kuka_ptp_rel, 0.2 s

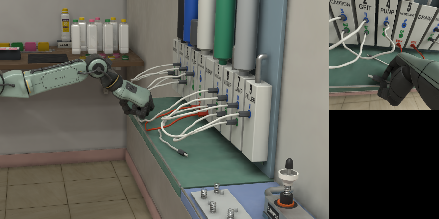R joints -1 -3 105 4 -58 35, 603 66 18, 19 41 -89, 91 -42 0, 0, tips 22 38 129, 26 59 130, 8 54 76, -14 51 68. Torso joints 690. Camera 158 -1747 552, 27 93 -26, 96 -28 2

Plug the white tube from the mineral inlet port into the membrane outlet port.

PTP_REL {A1 0.04, A2 0.02, A3 0.13, A4 0.03, A5 -0.14, A6 -0.04}
SET_thumb({thumb_x 0.0, thumb_y -1.0, thumb_z 0.6})
SET_middle({middle_x -0.5, middle_y -0.2, middle_z 1.1})
